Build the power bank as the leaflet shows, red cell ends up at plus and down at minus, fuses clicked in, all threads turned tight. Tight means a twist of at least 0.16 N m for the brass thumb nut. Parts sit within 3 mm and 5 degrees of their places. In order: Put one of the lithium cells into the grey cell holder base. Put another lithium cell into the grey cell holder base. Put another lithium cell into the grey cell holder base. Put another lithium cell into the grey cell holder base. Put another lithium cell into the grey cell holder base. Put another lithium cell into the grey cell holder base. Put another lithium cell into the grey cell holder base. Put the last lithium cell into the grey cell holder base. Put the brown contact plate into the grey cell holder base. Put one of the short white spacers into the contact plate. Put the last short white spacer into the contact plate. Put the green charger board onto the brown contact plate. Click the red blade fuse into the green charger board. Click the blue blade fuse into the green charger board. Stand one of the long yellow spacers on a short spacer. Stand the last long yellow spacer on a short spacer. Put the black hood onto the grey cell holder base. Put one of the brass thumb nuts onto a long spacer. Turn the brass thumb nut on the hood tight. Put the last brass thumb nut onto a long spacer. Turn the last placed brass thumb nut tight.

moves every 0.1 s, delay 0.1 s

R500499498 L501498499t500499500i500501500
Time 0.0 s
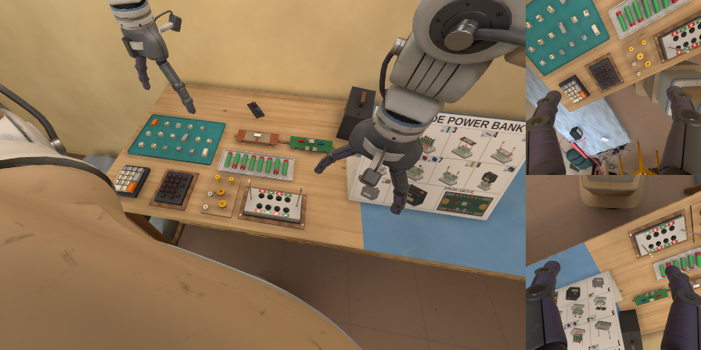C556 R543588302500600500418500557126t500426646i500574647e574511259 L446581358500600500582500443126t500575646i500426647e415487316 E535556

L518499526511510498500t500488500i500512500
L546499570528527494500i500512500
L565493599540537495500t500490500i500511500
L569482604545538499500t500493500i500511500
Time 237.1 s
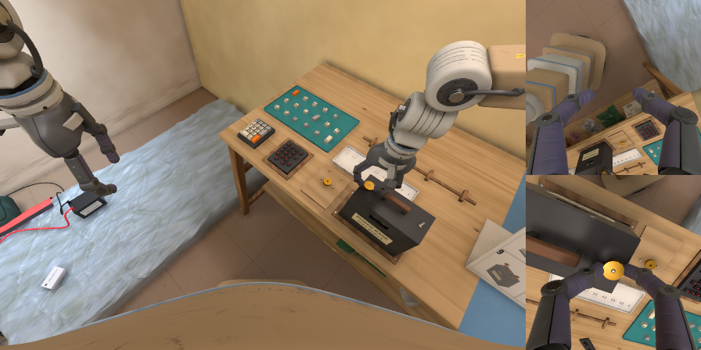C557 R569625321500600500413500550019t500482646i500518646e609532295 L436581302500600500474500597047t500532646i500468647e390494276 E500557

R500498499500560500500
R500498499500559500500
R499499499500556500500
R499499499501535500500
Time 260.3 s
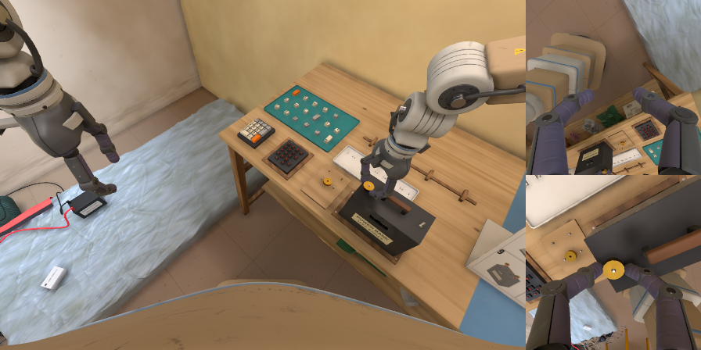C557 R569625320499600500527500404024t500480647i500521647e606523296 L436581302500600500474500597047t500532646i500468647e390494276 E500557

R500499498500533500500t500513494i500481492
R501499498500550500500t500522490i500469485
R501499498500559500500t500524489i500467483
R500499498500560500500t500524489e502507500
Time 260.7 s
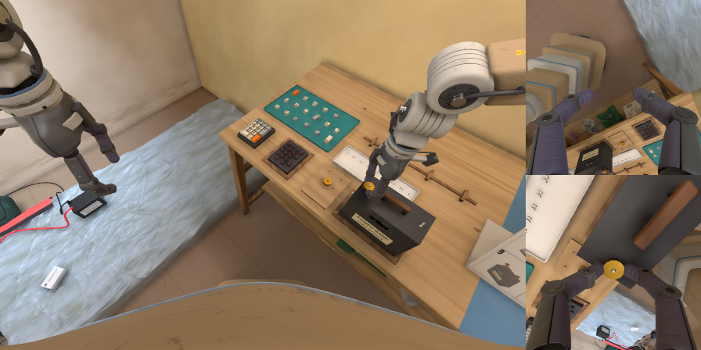C557 R569625320499600500473500404020t500481646i500518646e607526295 L436581302500600500474500597047t500532646i500468647e390494276 E500557

R500498499500559500500
R501498498500559500500
R501498498500560500500
R500498498500561500500e499505501
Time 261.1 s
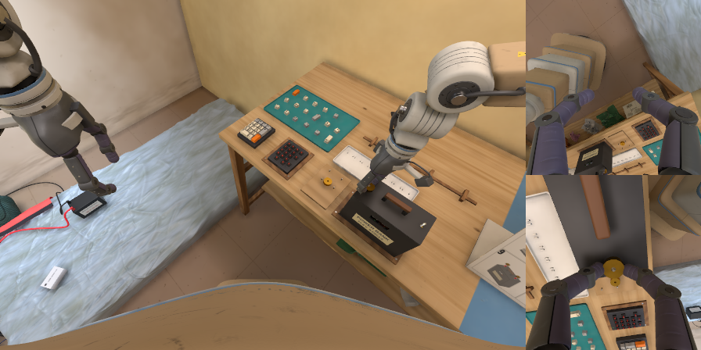C557 R569625320500600500409500458020t500482646i500518646e609529295 L436580302500600500474500597047t500532646i500468647e390494275 E500557

R500498498500560500500
R499498497500559500500
R499498497500559501500
R499498498500559501500e501504500
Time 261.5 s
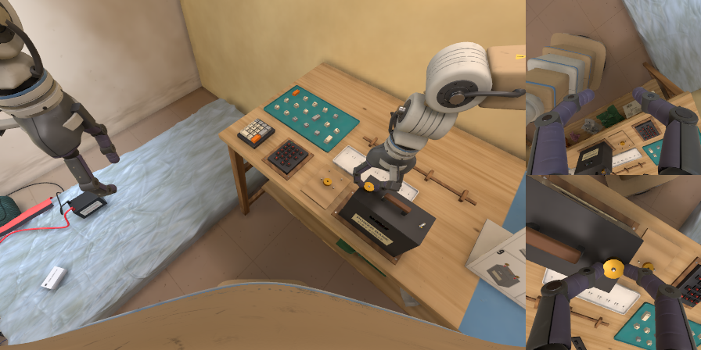C557 R569625320500600500410500543019t500482646i500518646e609532294 L436581302500600500474500597047t500532646i500468647e390494276 E500557

R499499498500559501500e497498501 Le501501501
R498498498500558500500
R498498498500546500500
R498498499500535501500
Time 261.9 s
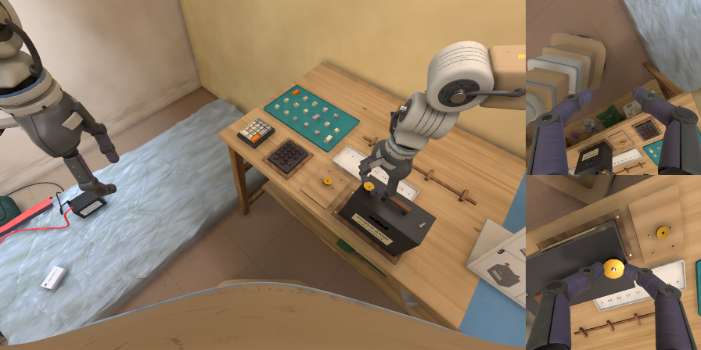C557 R570625320501600500470500595019t500482646i500518646e609532294 L436580302500600500474500597047t500532646i500468647e390494276 E500557

R498498499500529501500
R497498499500525500500
R497498499500516500500
hold
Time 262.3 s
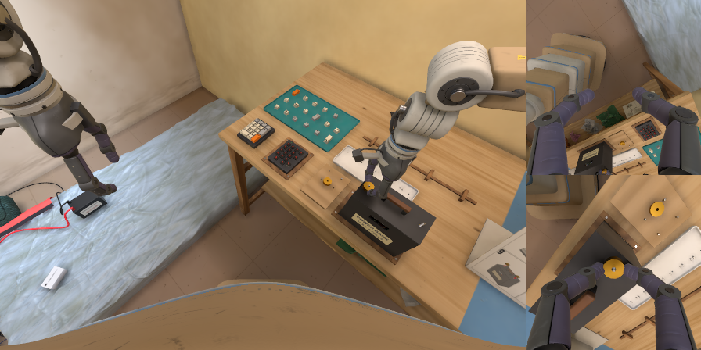C557 R570625320500600500510500600019t500482646i500518646e610534294 L436580302500600500474500597047t500532646i500468647e390494276 E500557

hold
Rt500518492i500475489
R498497499501496500500t500506498i500491497
R498495500501478500500t500499500i500501500e498491502
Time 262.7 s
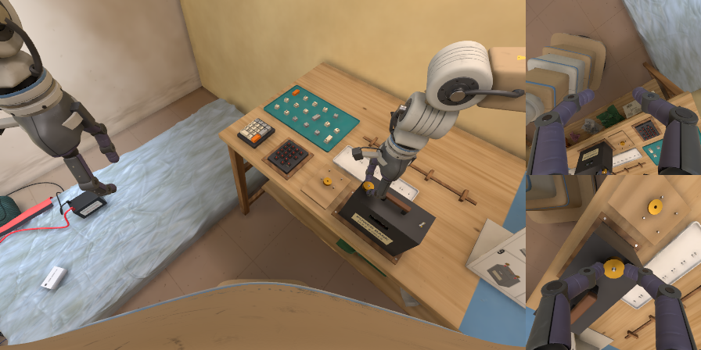C557 R570625320500600500512500599020t500482646i500519646e610535294 L436580302500600500474500597047t500532646i500468647e390494276 E500557

R498494500500457500500t500497500i500502500
R498494500500447500500t500497500i500503500
R499495499500445500500i500502500
R500496499500446500500t500498500
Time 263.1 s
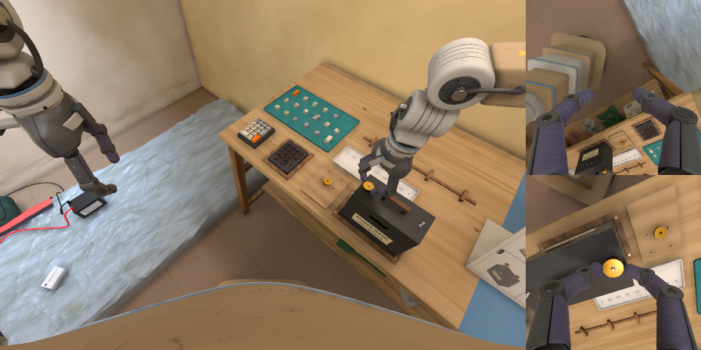C557 R569624321500600500454500589026t500478646i500522646e610532295 L436581302500600500474500597047t500532646i500468647e390494276 E500557

R500497499500446500500t500498500i500501500e497491501
R500498498500445500500i500501500
R500498499500444500500
R500499499500446499500i500501500
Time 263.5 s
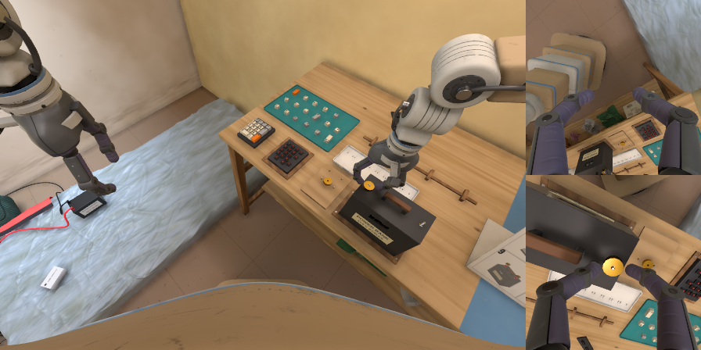C557 R569623320500600500405500530030t500476646i500523646e609528294 L436580302500600500474500597047t500532646i500468647e390494276 E500557

R500499499500445499500e493492503
R500499498500446500500
R500498499500445500500
R500499498500446500500
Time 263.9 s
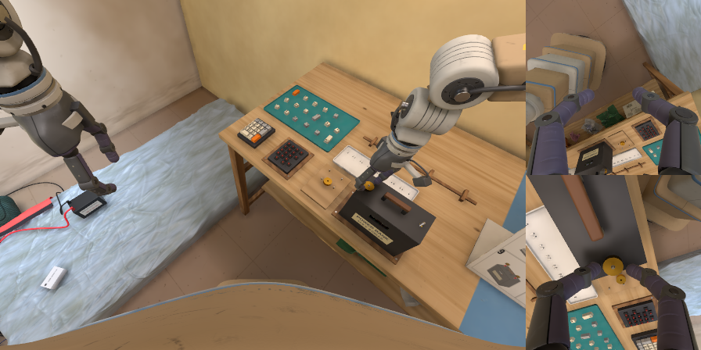C557 R569623320500600500412500453030t500476646i500523646e608525295 L436580302500600500474500597047t500532646i500468647e390494276 E500557

R500499499500445500500e494492502
R500501499500446500500
R500502499500445500500e497502502
R501503498500446500500
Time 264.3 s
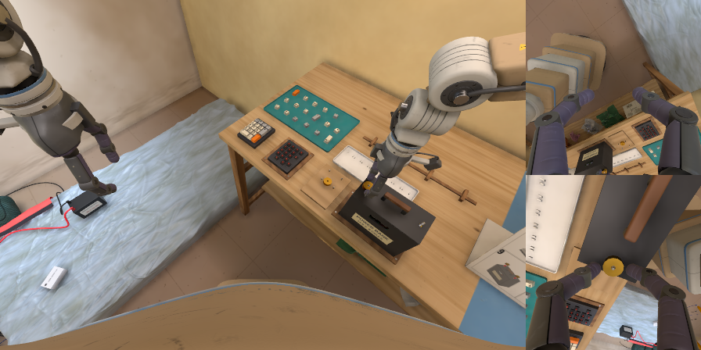C557 R569624321500600500472500404030t500476646i500523646e606523295 L436580302500600500474500597047t500532646i500468647e390494276 E500557

R501503498501450500500
R500501499501467500500
hold
hold
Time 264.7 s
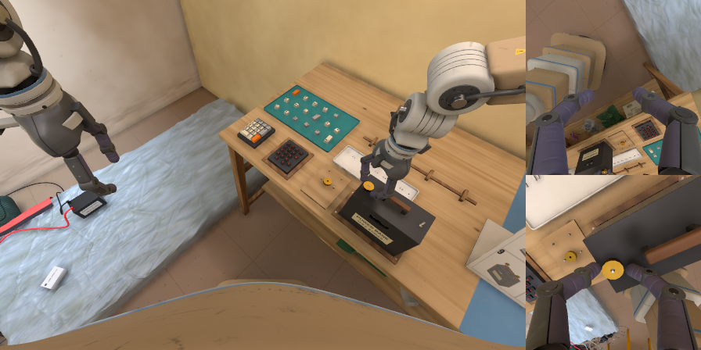C557 R569625320500600500529500404030t500476646i500523646e606523296 L436580302500600500474500597047t500532646i500468647e390494276 E500557

R500499499500500500500
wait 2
R501498499500502500500t500505500i500495500
R501498499500505500500
R500499499500510500500t500505500i500495500
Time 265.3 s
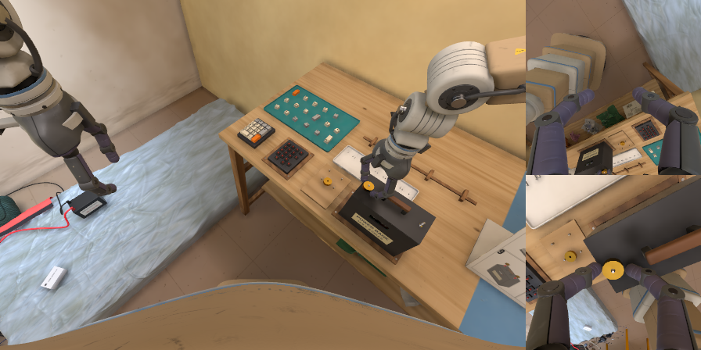C557 R569625320500600500528500404026t500479646i500521647e606523296 L436580302500600500474500597047t500532646i500468647e390494276 E500557

R500499499500515500500t500500499i500495500
R500499499500521500500t500504498i500494498
R500499499500527500500t500514495i500481492
R500499499501529500500t500522491i500470485
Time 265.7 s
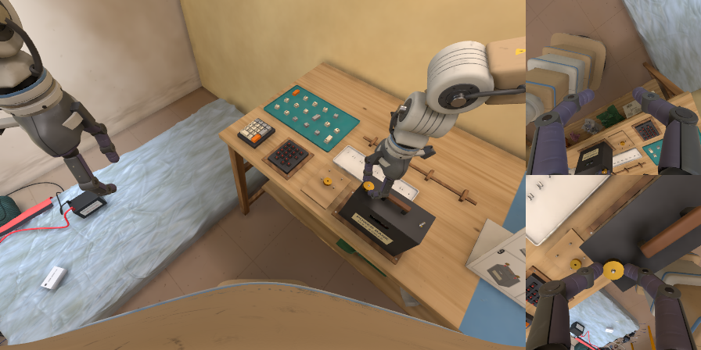C557 R569625320500600500503500400021t500480645i500518647e606524295 L436580302500600500474500597047t500532646i500468647e390494276 E500557

R500499499501529500500t500524490i500467483
R500498498500528500500
R500498498500529500500i500467483
R500499499500529500500e499502501
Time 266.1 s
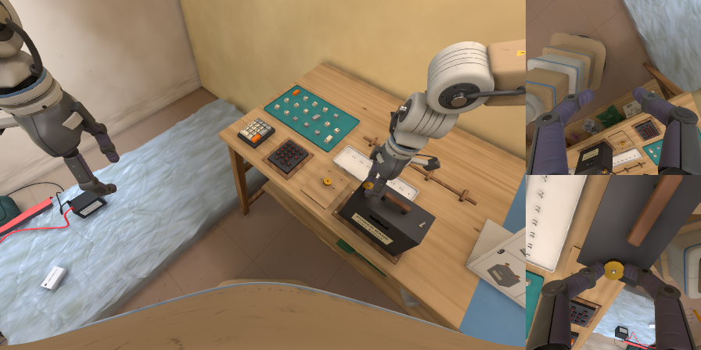C557 R569625320500600500462500407019t500482646i500518646e608526295 L436580302500600500474500597047t500532646i500468647e390494276 E500557

R500498499500530500500
R500498499500530500500
R500499499500530500500
R500498499500529500500
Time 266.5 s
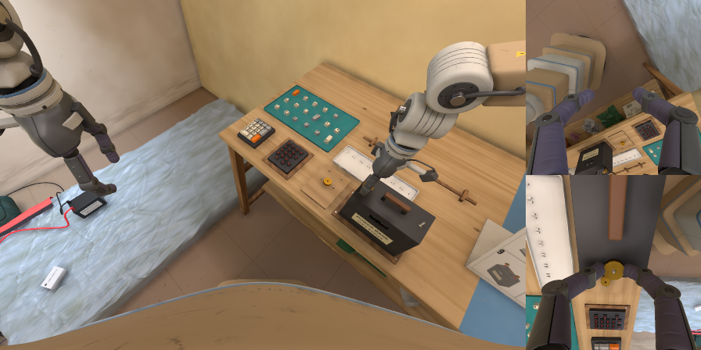C557 R569625321500600500427500432019t500483646i500518646e608528295 L436580302500600500474500597047t500532646i500468647e390494276 E500557

R500498499500529500500
R499499499500529500500
R500498499500528500500
R500498499500521500500e498500501
